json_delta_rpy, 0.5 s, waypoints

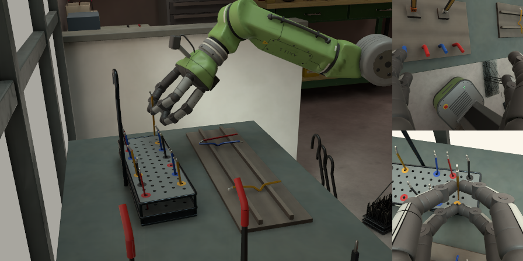R 543 -554 106, 70 -24 -67, -32 -95 0, 0, tips 18 -7 147, 18 8 147, -18 6 147, -18 -7 147. L 602 37 140, 11 -58 -81, -59 -69 41, 126, tips 18 74 147, 18 -74 147, -18 -74 147, -18 74 147. Base. Camera 1067 92 394, -65 -67 -37, -71 70 -3

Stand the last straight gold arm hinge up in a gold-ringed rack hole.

{"right": {"position": {"x": -5.7, "y": 4.7, "z": -22.6}, "rotation": {"roll": 0.0, "pitch": 0.0, "yaw": -0.5}, "thumb": {"thumb_x": 0.0, "thumb_y": 4.5, "thumb_z": -1.8}, "index": {"index_x": 0.0, "index_y": -6.8, "index_z": -2.0}, "middle": {"middle_x": 0.0, "middle_y": -4.8, "middle_z": -1.9}, "ring": {"ring_x": 0.0, "ring_y": 4.2, "ring_z": -1.5}}, "left": {"position": {"x": -0.1, "y": 0.1, "z": 0.1}}}
